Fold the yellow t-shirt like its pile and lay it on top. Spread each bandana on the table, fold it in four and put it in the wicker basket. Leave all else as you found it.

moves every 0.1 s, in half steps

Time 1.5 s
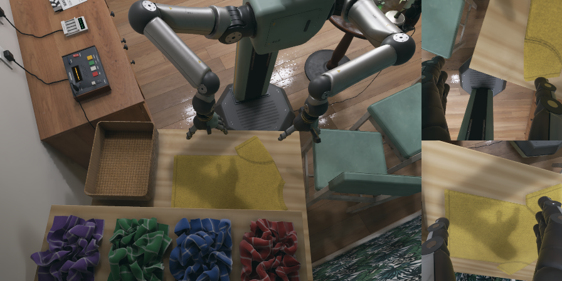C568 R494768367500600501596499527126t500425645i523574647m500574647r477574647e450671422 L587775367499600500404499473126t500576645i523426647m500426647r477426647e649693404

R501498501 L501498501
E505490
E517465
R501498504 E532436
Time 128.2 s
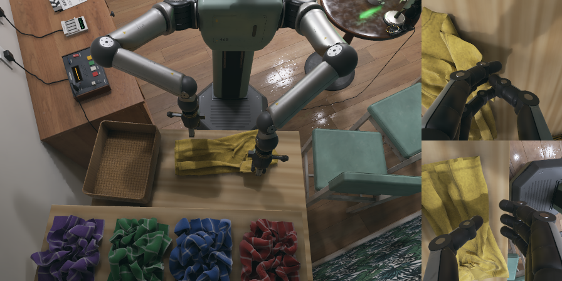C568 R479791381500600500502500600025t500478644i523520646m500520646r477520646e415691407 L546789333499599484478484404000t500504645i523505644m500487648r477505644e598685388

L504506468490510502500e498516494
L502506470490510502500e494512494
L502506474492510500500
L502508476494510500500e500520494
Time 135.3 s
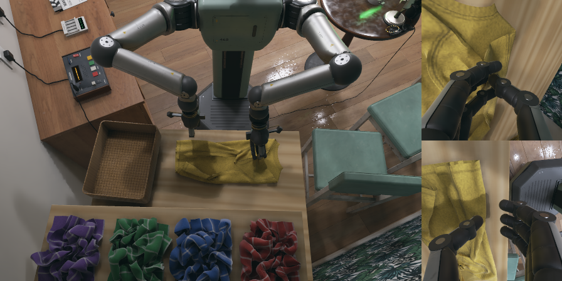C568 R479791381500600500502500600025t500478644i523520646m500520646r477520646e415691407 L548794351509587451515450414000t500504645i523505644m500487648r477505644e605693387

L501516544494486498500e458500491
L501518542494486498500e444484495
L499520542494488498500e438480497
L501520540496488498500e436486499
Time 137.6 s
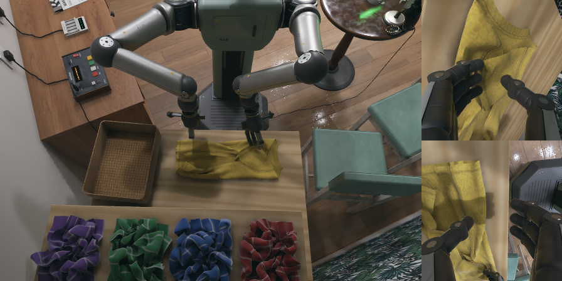C568 R479791381500600500502500600053t500464645i523535646m500535646r477535646e415691407 L548803367520583448529444422027t500523645i523480646m500478646r477479646e578690386

hold
hold
hold
R500498500500498500500 L500500504
R500498498500496500500 L500500506
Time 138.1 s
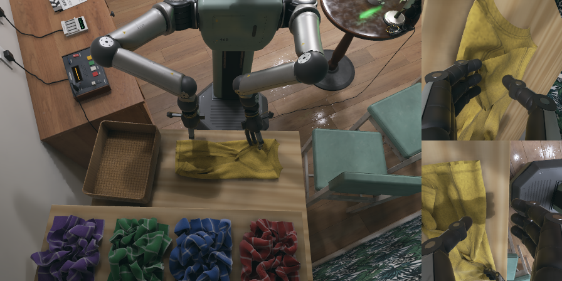C568 R478791381500600500501500600057t500462645i523537646m500536646r477537646e415691407 L548804368520583448529444422030t500525645i523477647m500477646r477477646e578690386

R500500496500492500500 L498498510e488496502
R498500494500488500500 L496496512e480490506
R496500492500486500500 L496496514e486492504
R496500490500484500500 L498494514e488496504
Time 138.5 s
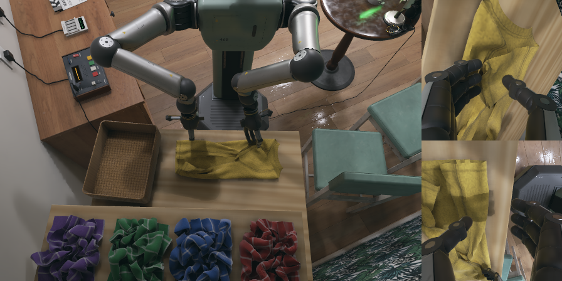C568 R477791379500600500492500600057t500462645i523537646m500536646r477537646e415691407 L547803370520583448529444422030t500525645i523477647m500477646r477477646e575688387

R496500486498480500500 L500492512502500500500e506494500
R494502484498474500500 L500490510508502502500e524494500
R494502482500468500500 L502484508514504504500e546484501
R494502482500466500500 L506476506518506504500e554474507
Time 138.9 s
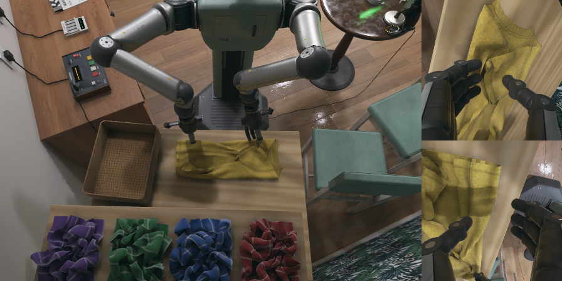C568 R476792376500600500474500597057t500462645i523537646m500536646r477537646e415691407 L547801372518586452528449419030t500525645i523477647m500477646r477477646e579685387

R494504482500466502500 L506468504518506504500e562472509
R492504482500466502500 L506464502518506504500e566474511
R490506480500464500500 L508464502520506506500e566476515
R490506480498464500500 L508466502520506506500
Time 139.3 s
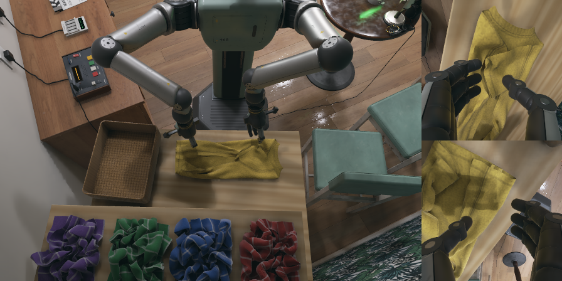C568 R473794370500600500446500584057t500462645i523537646m500536646r477537646e416691406 L548793372512593466525464410030t500525645i523477647m500477646r477477646e593679390

R492506482498464500500 L510470502520506504500
R494504484500466500500 L510474502518506504500
R494504486500470500500 L512480502514504504500
R494506486500474500500 L516484504510504504500
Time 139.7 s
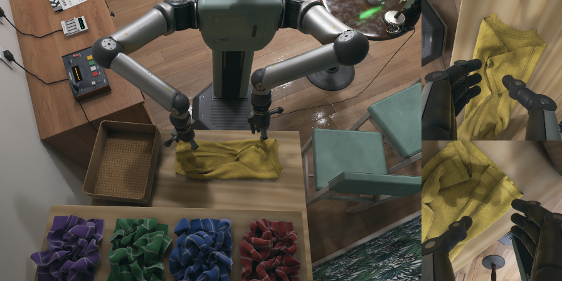C568 R472795367500600500429500570057t500462645i523537646m500536646r477537646e416691406 L550788373509597476522475406030t500525645i523477647m500477646r477477646e604676393

R494506488500478502500 L522486504508502502500
R494506486500478502500 L528488504508502502500
R494506486500476500500 L536488504508502502500
R494506488498478500500 L540488501506502502500
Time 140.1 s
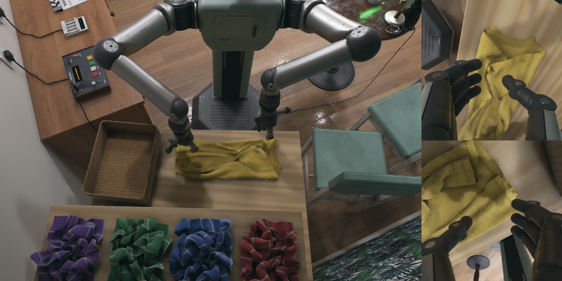C568 R470797363500600501416500554057t500462645i523537646m500536646r477537646e417692405 L557785373506598483520482404030t500525645i523477647m500477646r477477646e613675396

R496506490498478500500 L546488501506502502500
R494506488500478502500e512496492 L550490503508502504500
R494506488500478502500e514494492 L556490503508502504500
R496506490500476500500 L560492501508504502500
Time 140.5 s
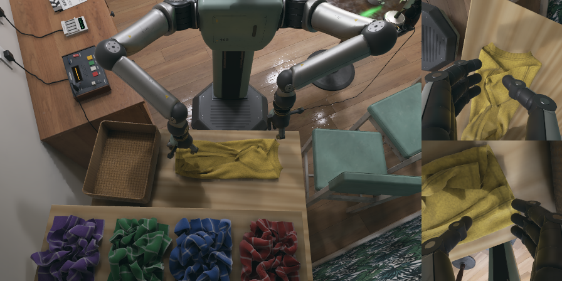C568 R469799360499600500408499539057t500462645i523537646m500536646r477537646e419691404 L569783373504599488519488403030t500525645i523477647m500477646r477477646e625676402

R496508490500476500500 L564492503508504502500
R494508490500478500500 L568492503506502502500
R496506492500478500500e504510494 L572492501506502502500
R496506492500478502500e498520494 L576492501508502502500
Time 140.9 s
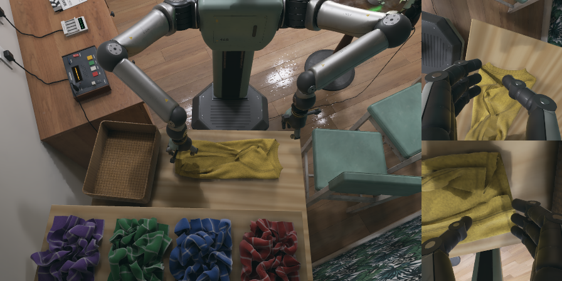C568 R468801358499600501402499522057t500462645i523537646m500536646r477537646e420692403 L584782373502600494517493402030t500525645i523477647m500477646r477477646e639678410

R496508492500478502500 L576496501508502502500
R494508494500480500500 L572496501506502500500
R496506496498482500500 L564496501504502500500
R496506498500486500500 L552496501504502502500
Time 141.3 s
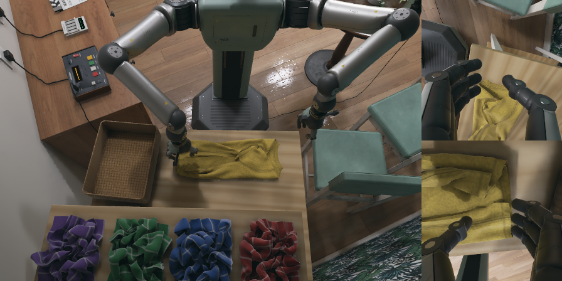C568 R467803356499600500400499507057t500462645i523537646m500536646r477537646e420694402 L599781373500600498515498401030t500525645i523477647m500477646r477477646e650682419

R498504500500490500500 L540498501504500500500
R498502500500492500500 L530500502
L516498502502500500500
hold
